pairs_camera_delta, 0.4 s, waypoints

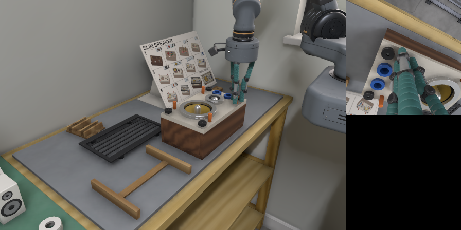R 217 -58 941, 2 88 48, 49 41 -77, 18. Base. Camera 524, 0 -89 -47

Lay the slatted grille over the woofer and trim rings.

position x=-9 y=-33 z=-20 rotation rx=+0.0 ry=-3.2 rz=-1.6
